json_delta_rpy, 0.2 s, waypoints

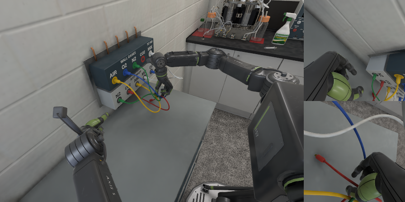R 529 -287 116, 24 43 -87, -55 -68 -48, 11, tips 15 29 125, 15 65 125, 6 44 74, -10 40 66, -21 39 60. L 622 82 284, 5 -96 -27, -77 -21 60, 17, tips 15 -24 124, 15 -69 125, 7 -43 74, -10 -40 66, -21 -39 59. Base. Camera 306 371 694, 28 -69 -66, -94 -35 -4

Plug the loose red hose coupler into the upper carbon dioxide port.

{"right": {"position": {"x": -0.4, "y": 0.1, "z": 1.0}, "rotation": {"roll": -0.1, "pitch": -0.8, "yaw": -0.4}, "grip": 0.03, "thumb": {"thumb_x": 0.0, "thumb_y": 6.0, "thumb_z": 0.0}, "index": {"index_x": 0.1, "index_y": -4.9, "index_z": 0.1}, "middle": {"middle_x": 0.1, "middle_y": 0.0, "middle_z": -0.5}, "ring": {"ring_x": 0.4, "ring_y": 0.0, "ring_z": -0.7}, "little": {"little_x": 0.6, "little_y": 0.2, "little_z": -0.7}}, "left": {"position": {"x": 0.2, "y": -0.8, "z": -0.1}, "thumb": {"thumb_x": 0.0, "thumb_y": 0.2, "thumb_z": -0.2}, "index": {"index_x": -0.5, "index_y": -0.1, "index_z": -0.1}, "middle": {"middle_x": 0.0, "middle_y": -0.2, "middle_z": -0.1}, "ring": {"ring_x": -0.2, "ring_y": -0.3, "ring_z": -0.5}, "little": {"little_x": 0.3, "little_y": 0.0, "little_z": 0.0}}}
